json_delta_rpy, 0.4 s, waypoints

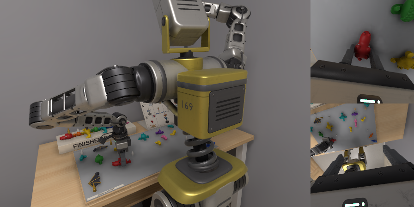R 350 -201 528, 0 0 -100, 0 -100 0, 110. L 319 154 29, 0 0 -100, 98 -19 0, 41. Base. Camera -405 377 516, 83 -48 -27, -51 -86 -4

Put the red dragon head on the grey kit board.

{"left": {"position": {"x": 0.0, "y": 0.0, "z": -1.0}, "grip": 0.63}, "base": {"forward": -0.3, "left": 0.0, "turn_left": 0.0}}
